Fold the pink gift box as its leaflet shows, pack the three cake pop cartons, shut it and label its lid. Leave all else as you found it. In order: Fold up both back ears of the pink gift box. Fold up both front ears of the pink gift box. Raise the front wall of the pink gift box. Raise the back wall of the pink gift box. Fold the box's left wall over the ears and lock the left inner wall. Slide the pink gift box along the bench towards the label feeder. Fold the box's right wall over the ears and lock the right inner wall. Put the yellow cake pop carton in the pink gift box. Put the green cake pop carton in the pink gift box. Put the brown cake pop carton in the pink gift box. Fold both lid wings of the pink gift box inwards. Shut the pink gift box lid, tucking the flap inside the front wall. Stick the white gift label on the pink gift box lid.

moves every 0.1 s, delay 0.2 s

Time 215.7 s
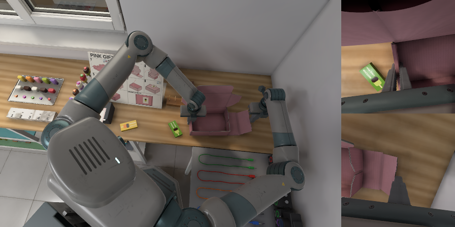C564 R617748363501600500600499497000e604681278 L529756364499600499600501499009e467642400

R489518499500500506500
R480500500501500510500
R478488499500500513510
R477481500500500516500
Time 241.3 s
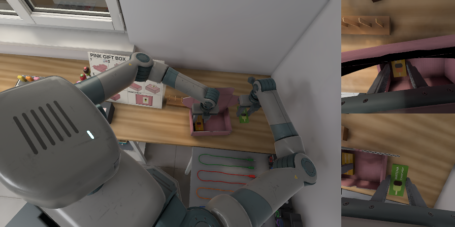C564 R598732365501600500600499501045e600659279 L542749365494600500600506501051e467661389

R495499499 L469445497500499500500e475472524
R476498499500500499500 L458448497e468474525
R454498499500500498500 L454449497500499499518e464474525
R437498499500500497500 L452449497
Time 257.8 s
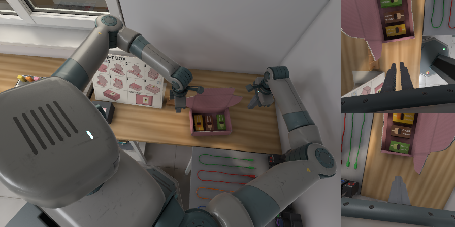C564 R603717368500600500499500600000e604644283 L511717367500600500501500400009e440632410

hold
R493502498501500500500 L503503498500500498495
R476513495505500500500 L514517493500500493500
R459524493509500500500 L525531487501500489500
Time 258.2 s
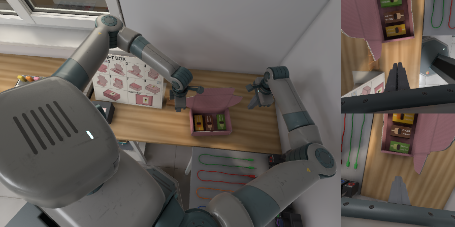C564 R603717368500600500499500600000e604644283 L511717367500600500501500400000e441632410

R447532491512500500500 L533539483501500486500
R445536491513500500500 L536543483501500486500e512537488
R450542494512500501500 L535546486501500488500
R459550498510500501500 L530547490500500491500
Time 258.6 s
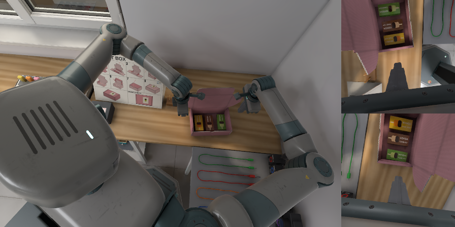C564 R590726367500599510499490599000e605650277 L519728362511599500501500400000e442640409

R470557504507500501500 L519540495
R480558507505500501500 L508530498
R489548506503500500500
R495535502 L499507500
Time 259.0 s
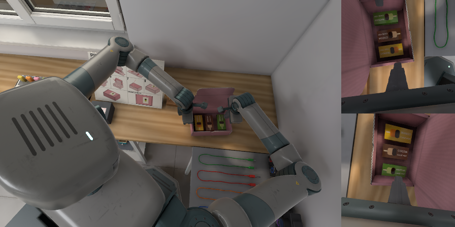C564 R577743367500598521500479598000e602662272 L529743359520598500501500400000e446652404

R498521501
R500513500
hold
R499502500
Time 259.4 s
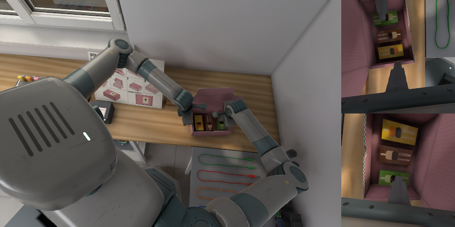C564 R575755368500597523500477597000e597669273 L529744359522598500501500400000e446654403

R495501500
R492501500
R488501500 L498507500500500501500
R489501499
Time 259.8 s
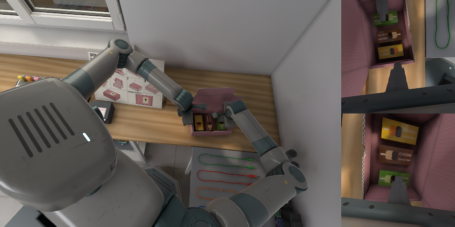C564 R575756368500597523500477597000e597670273 L529744359522598500501500400000e446654403

R492501499
R495500499
R498496499
R499487498 L497501500500500502500
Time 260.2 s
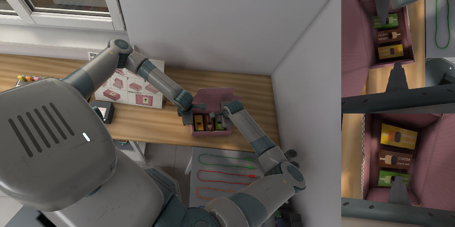C564 R572756368500597523500477597000e596671274 L529744359522598500501500400000e446655403

R502468496499500500500 L494485501500500503500
R504450494498500500500e515473499 L489468503500500505500
R507439493498500500500e518466500 L481457506500500507500
R514439492496500500500 L473456508500500509500e495464512
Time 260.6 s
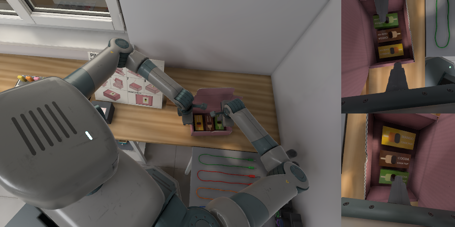C564 R572750368500597522500478597000e598669273 L528742359520598500501500400000e446654403

R526447495494500500500 L468460510500500510500e491465512
R539455500491500500500 L467462512499500510500e490467510
R548464503490500500500 L467464512499500511500e490468509
R554468505489500500500 L470467511499500510500
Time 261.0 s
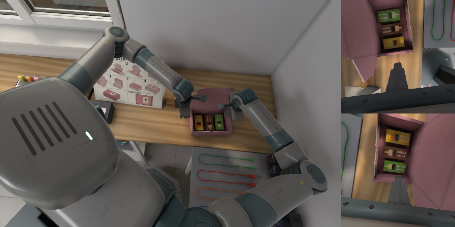C564 R578731365500598518500482598000e604657273 L520727363511599501501501400000e444643407

R556471505489500500500 L479477507
R550474505490500499500
R533482502493500499500
hold
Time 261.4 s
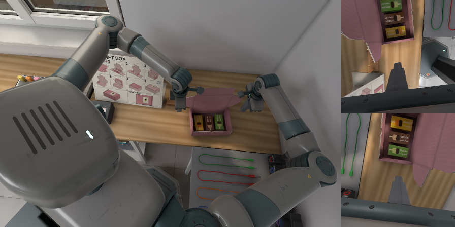C564 R597720367499600505500495600000e605648278 L511718366501600500501500400000e440633410

R504497499
hold
hold
hold
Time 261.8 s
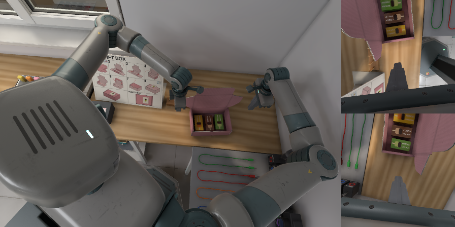C564 R603717367500600500500500600000e605644281 L511717366501600500501500400000e440632411

hold
L499500499
hold
L499500499
L499500500
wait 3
R498497515 L499497514
R497495530 L499495529
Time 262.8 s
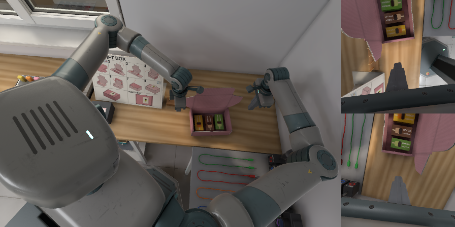C564 R603717367500600500500500600000e605644281 L511718367500600500501500400000e440632411

R495493542 L499494541
R493496543 L499497543500501501500
R490511535 L503511536
R488524524 L507524524
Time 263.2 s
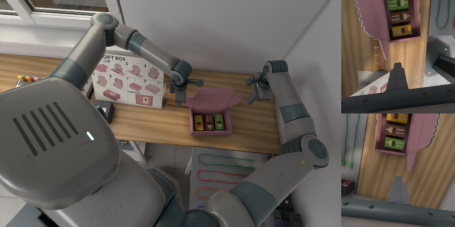C564 R603716377500600500500500600000e601643290 L511716376500600500501500400000e437631412

R489525511 L508525511501500500500
R492516501 L507516501
R494506490 L506505491
R494501482 L506501483e513501497
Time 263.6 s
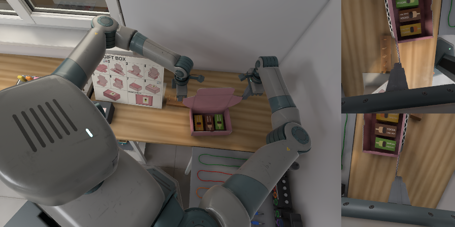C564 R600723385500600500500500600000e593646300 L514723384499600500500500400000e436634411

R495499477 L506500478
R494499476 L507500476
R489500476 L510500476
R484500476e510502484 L514500476
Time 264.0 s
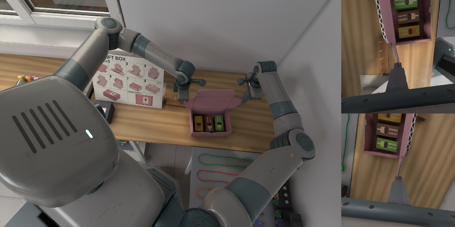C564 R599724380501600500500500600000e596647295 L515724379499600500500500400000e439635410

R477500476 L521500477
R473500477 L526500478
R466500481 L533500482
R465500486 L534500488
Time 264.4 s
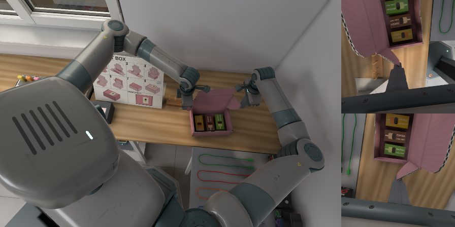C564 R594724372501600501500499600000e600648288 L520724371499600500500500400000e445636408

R487499497 L511499497
R515499507499500501540 L482499506500500498540e482498507
R531499519499500506540 L465499517500500493540
R531499528499500512540 L462500526500500488540
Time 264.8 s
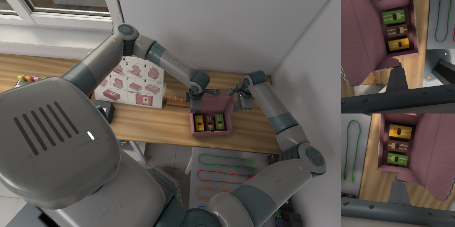C564 R587724369500600500500500600000e601650285 L528724368499600500500500400000e455638404

R525500529500500516521 L468501528500500484520
R518500525500500517500 L477501523501500483500
R511500519500500517500 L486500518501500483500
R505500517501500516500 L493500516501500484500
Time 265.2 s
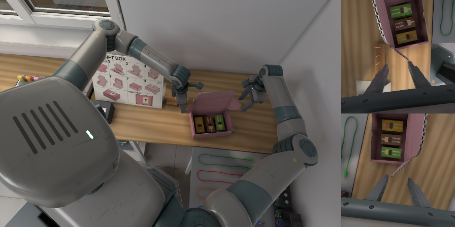C564 R597725377486599499499501600060e598649292 L517725376513599500500500400060e436637411

R499500514501500514500 L500500515500500485500
R492500511500500511500 L505500512500500488500
R485500505500500509500 L512500507500500490500
R480500498500500507500 L518500500501500492500
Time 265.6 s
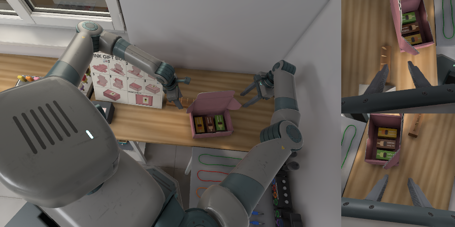C564 R599725383467595500499500600060e589648303 L515725382531595500500500400060e418641413

R477500490500500508500 L523500493501500490500
R476500483500500514500 L526500485501500485500e499519495
R474500480500501517500 L527501482501500482500
R471500482500501517500 L527501485500500483500
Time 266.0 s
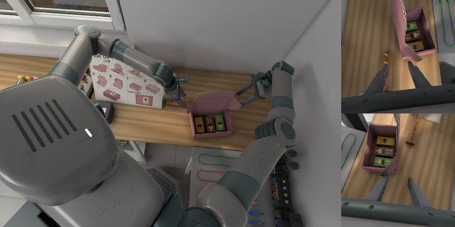C564 R593726383458591500499500600060e587650306 L521725382542591500500500400060e416644412

R469500488499500513500 L528501491500500487500
R468500496e496508499 L529500499
R470500501500500503462 L529500504500500496462
R473501503 L527500506
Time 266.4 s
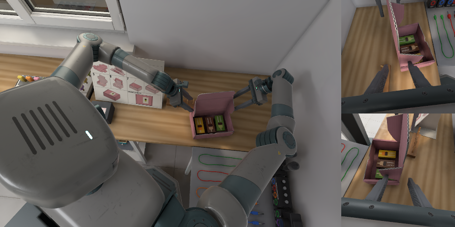C564 R583726379443582500500500600060e588656301 L530726378557582500500500400059e415652410

R478501504500500501460 L521501506501499500460
R484500506 L515501506501499500483
R489499506 L508500506
hold
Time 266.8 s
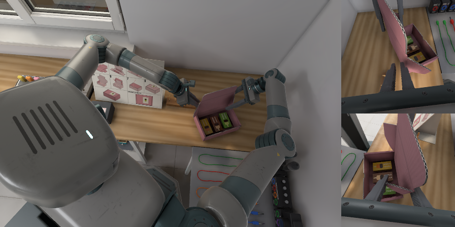C564 R575727380441581500499500600060e588658300 L539727380558581500500500400004e421654409

L500499502
R498499499
hold
hold
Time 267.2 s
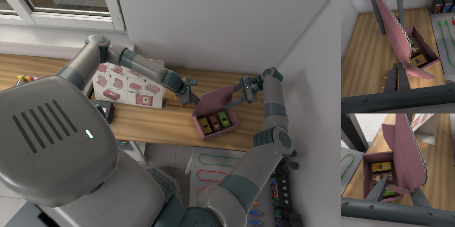C564 R573727382441581499499500600059e587658302 L541727381559581501500500400004e423654409

hold
hold
R498499498
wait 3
R499499498500500500515
hold
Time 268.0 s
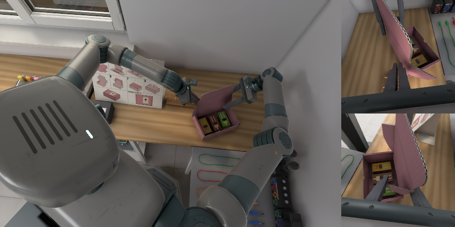C564 R573727382441581499499500600059e587658301 L541727381559581501501501400004e423654409

hold
hold
R506497498500500498500 L490496498499499502526
R519495498501501495500 L471490495499497506500
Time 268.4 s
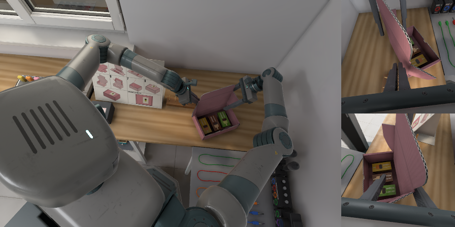C564 R573727382441581499499500600074e587658301 L541727381559581501501501400004e423654409

R532493498501501493500 L455484488498496509500e482480507
R540493497501501492500 L449482476498495512500
R542493497500500490500 L458486463497494513500
R542493496500500488500 L475493450497493514500
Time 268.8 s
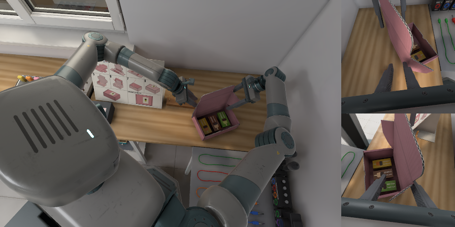C564 R579726382445583500500500600074e588656301 L533724380554584501503500400030e419651410

R541494496500500486500 L492499442497493514500
R541495495501500485500 L504503437497494514500
R537496488501501486472 L513506440498494514500e573508484
R528497474500502489500 L521508448498494513500e574506480
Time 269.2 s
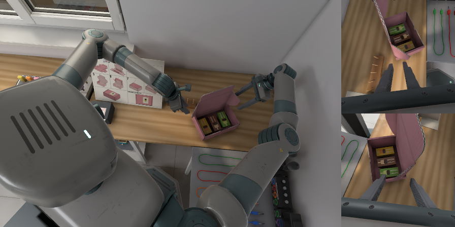C564 R593724380455590500500500600074e589651302 L522721366541591502511498401030e424649410

R518498461500504491500e533500452 L528510457498494512500
R504500452500505492500 L537513470498494512500
R491500450500505492500 L545515482498494512500
R487500462500504495500 L552517492497494512500
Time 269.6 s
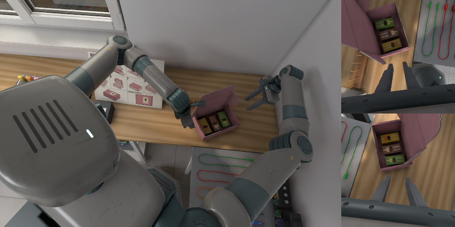C564 R604723374469595501502500600046e597649292 L528724348526596503519498402030e449652403

L554518498497494512500
L556518502497494512500
L554517503497494511500
L539511502498496508500
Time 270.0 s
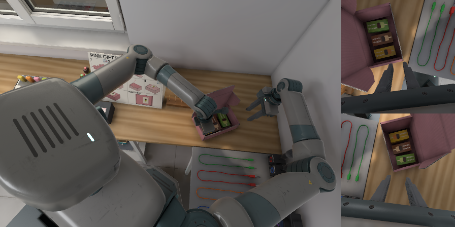C564 R601723360476597503507499600046e606650274 L545730343511599502526499404030e469653392

hold
L505501500
hold
hold
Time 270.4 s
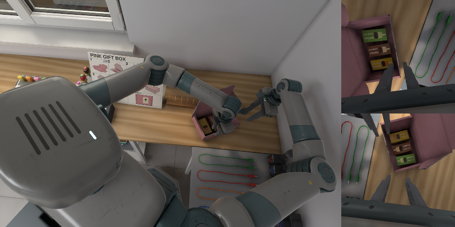C564 R601724360476597502507500600046e606651274 L560735343499600499531499405030e484654379

hold
hold
hold
R499499500
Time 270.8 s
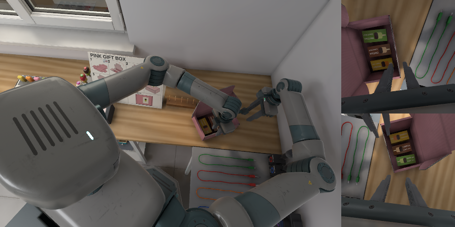C564 R601723360476597502507500600046e606651274 L560735343500600499531499405030e484654379

hold
hold
hold
L500515502501498500500
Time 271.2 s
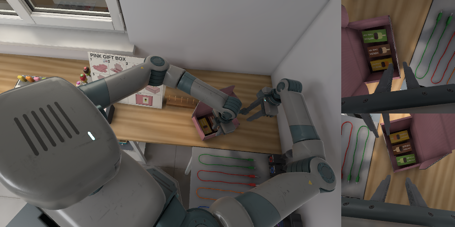C564 R601724360476597502507500600046e605651274 L560735343500600499531500405030e484654379

L500530503501497500500
L500539502e501519488
L499535501
L499523500
hold
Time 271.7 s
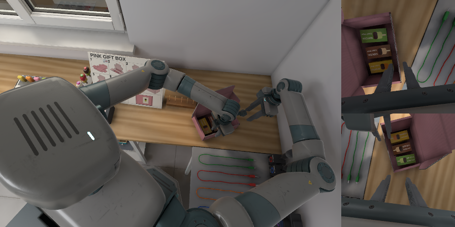C564 R601724360476597502507500600046e605651274 L560743344499600500534500406030e484658377

hold
L498499500500500499470
hold
hold
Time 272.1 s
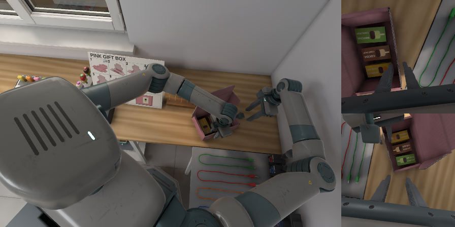C564 R601724360476597502507500600046e605651274 L561749344500600500534500406030e484661375

L499499499
L498499499
L495499500500502500500
L490499500500506500500
L483499502500510500500
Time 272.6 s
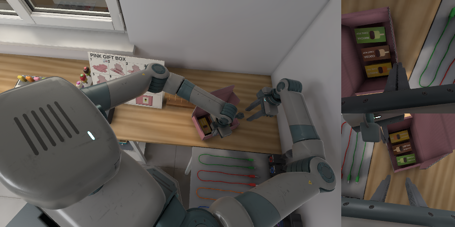C564 R601724360476597502507500600046e605651274 L560749344500600500534500406002e484661375

L478499502500514500500
L474499504500516500500
L473499505500517500500
L473499505500517500500
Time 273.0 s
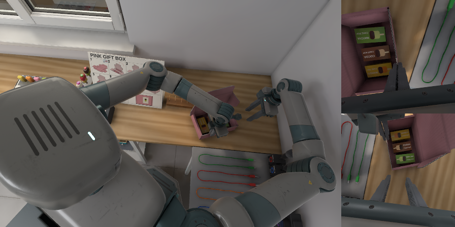C564 R601724360476597502507500600046e605651274 L556749345500600500524500403002e481661379

L474499505500517500500
L479499505500515500500
L483499504500511500500
hold
